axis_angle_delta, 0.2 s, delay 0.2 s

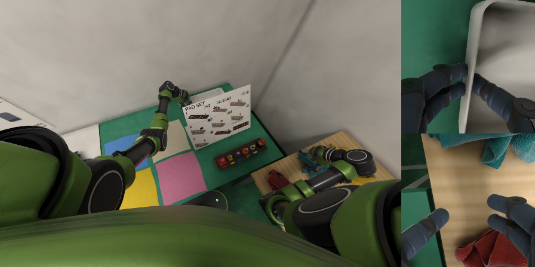R 375 -517 903, 0 -1 -100, -84 -54 0, 40, tips 0 -29 146, 12 28 147, -12 28 146. L 714 199 834, 7 -12 -99, 52 -84 14, 0, tips 0 7 145, 12 -7 146, -12 -8 147. Base. Head 8 62. Camera 98 8 1615, 46 7 -88, 14 -99 0

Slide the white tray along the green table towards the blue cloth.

right gripper: 4.0; thumb: 0.0 0.0 0.0; index: 0.0 0.1 0.0; middle: 0.0 0.1 0.0
left position: 0.5 1.7 0.0; rotation: 0.09 0.10 0.99 0.5; thumb: 0.0 -2.3 -1.3; index: 0.0 1.6 -0.8; middle: 0.0 1.7 -0.8
base: 0.0 0.0 0.0
